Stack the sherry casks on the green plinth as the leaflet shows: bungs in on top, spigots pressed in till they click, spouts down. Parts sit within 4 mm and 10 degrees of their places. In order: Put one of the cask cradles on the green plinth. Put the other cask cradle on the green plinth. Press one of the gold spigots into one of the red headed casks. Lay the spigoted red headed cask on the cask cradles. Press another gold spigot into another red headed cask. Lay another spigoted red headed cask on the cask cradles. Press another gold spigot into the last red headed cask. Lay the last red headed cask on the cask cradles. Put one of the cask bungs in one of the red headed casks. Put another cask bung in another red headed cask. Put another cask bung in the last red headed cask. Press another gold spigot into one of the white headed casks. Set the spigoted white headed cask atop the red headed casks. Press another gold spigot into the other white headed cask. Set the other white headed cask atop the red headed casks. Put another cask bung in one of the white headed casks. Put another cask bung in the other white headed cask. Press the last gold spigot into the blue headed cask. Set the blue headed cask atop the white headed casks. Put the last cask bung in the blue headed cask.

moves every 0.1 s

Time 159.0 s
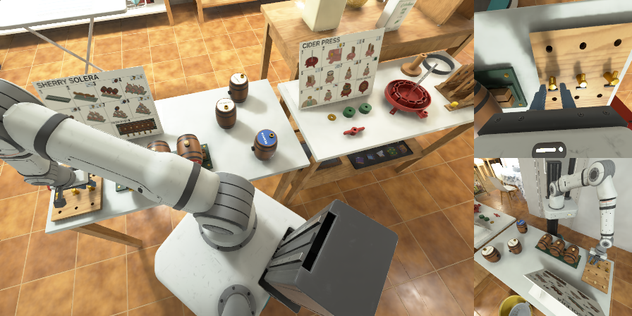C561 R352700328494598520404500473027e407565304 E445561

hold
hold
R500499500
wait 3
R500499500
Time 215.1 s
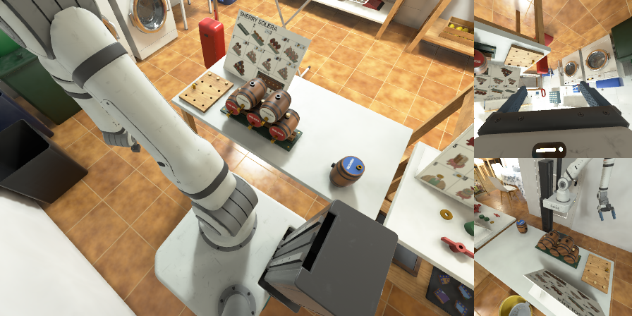C561 R416652386494552585400500494108e445532317 E445561

B547516448
B549514444
B550513442
B550511441
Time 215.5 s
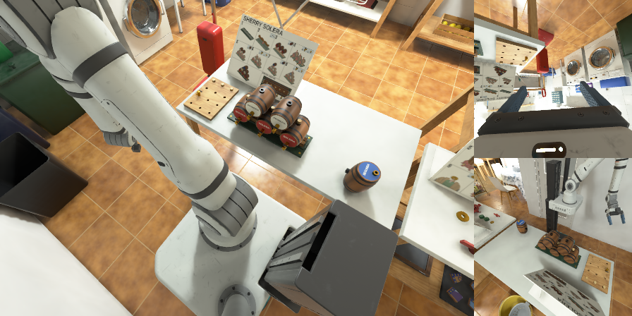C561 R416652386494552585400500494108e444532319 E445561

B548509441
B544508442
R501500500 B540506445
B534505448
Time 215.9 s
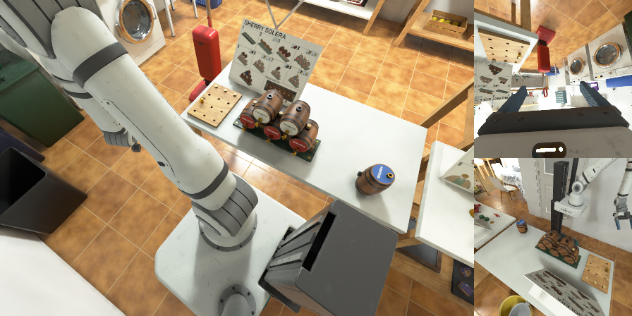C561 R416652386494552585400500494108e445532317 E445561

B527504452
B519503458
B512502469
hold
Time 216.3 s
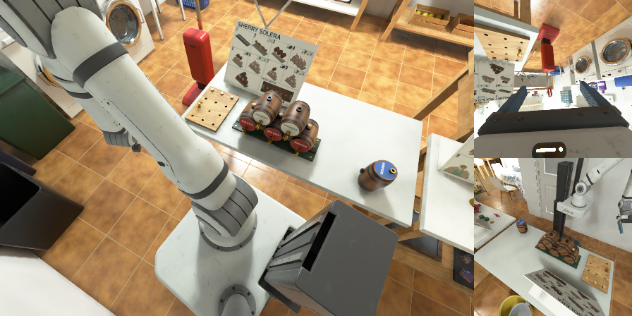C561 R416652386494552585400500494108e444532318 E445561

R500500499
R500499498
hold
hold
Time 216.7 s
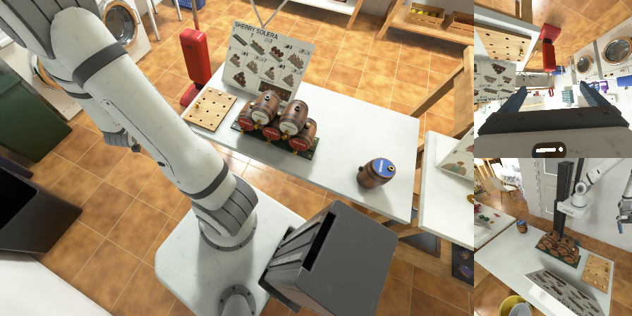C561 R416652386494552585400500494108e444532318 E445561

hold
hold
hold
R503503504498501501460 B500500500
